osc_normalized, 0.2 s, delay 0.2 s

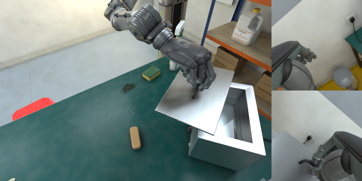R 731 -582 279, 39 9 -92, 82 42 39, 2, tips 18 46 148, 28 64 149, 8 66 149, -12 52 66, -26 50 61. L 732 -24 416, 0 0 -100, -100 0 0, 114, tips 18 13 147, 25 -124 148, 5 -124 149, -15 -125 145, -33 -123 122. Camera 935 -879 629, -61 26 -75, 48 87 -9

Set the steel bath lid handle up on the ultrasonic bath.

[0.152, 0.158, -0.102, 0.002, 0.009, 0.071, 1.00, 0.000, 0.000, 0.000, 0.000, 0.000, 0.000, 0.000, 0.000, 0.000, 0.000, 0.000, 0.000, 0.000, 0.000, 0.000, 0.003, 0.002, -0.002, 0.000, 0.000, 0.000, -1.00, 0.000, 0.000, 0.000, 0.000, 0.000, 0.000, 0.000, 0.000, 0.000, 0.000, 0.000, 0.000, 0.000, 0.000, 0.000]
